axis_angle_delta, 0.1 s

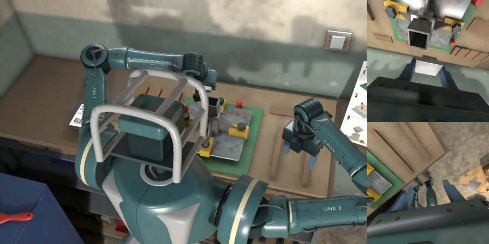R 363 -266 221, 0 0 -100, -27 -96 0, 74. L 516 125 246, 47 7 -88, -15 99 0, 56. Base. Camera -414 -378 1280, 55 36 -76, 46 -88 -9

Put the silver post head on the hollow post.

right position: 0.0 0.0 0.0; rotation: 0.74 -0.35 -0.58 0.1
left position: -2.7 -3.1 0.9; rotation: -0.17 0.01 0.99 0.9; gripper: 4.6
base: 0.0 0.0 0.0
